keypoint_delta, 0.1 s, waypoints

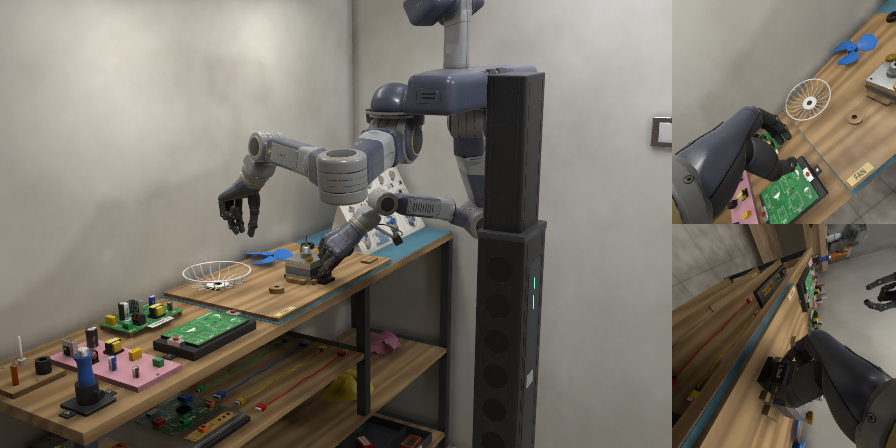R -36 608 1910, -49 82 31, -55 -1 -84, 17, tips 13 24 124, 15 68 125, 6 45 63, -10 43 56, -22 42 51. L -221 434 1690, -1 100 0, 71 1 -71, 27, tips 15 -26 124, 24 -68 125, 6 -68 125, -10 -40 66, -22 -39 60. Base. Camera 1476, 0 24 97, 100 2 0

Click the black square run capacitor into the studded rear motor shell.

R502505503491501485509501511t506530490i505470488m500500500r500499500l501499501 L501500501496499503502499497t500500500i500501500m500500500r500499499l500500500 B500500500
